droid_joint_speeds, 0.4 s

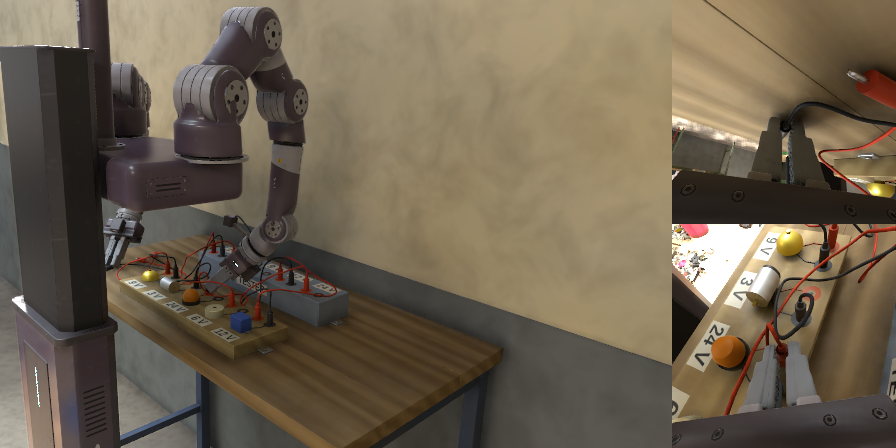R joints -15 45 82 61 82 45 -10, 190 10 876, -36 63 -69, 86 50 0, 11. L joints 57 95 -12 98 154 -39 1, 129 406 838, -55 -34 -76, 53 -85 0, 11. Torso joints 889. Base. Camera -512 -1049 1348, 70 67 -25, 70 -71 5

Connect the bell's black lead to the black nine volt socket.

[0.01, -0.03, 0.02, 0.02, 0.00, 0.01, -0.02, 0.72, 0.00, -0.11, 0.02, 0.12, -0.02, 0.03, 0.00, 1.00, 0.001, 0.000, 0.000, 0.000]
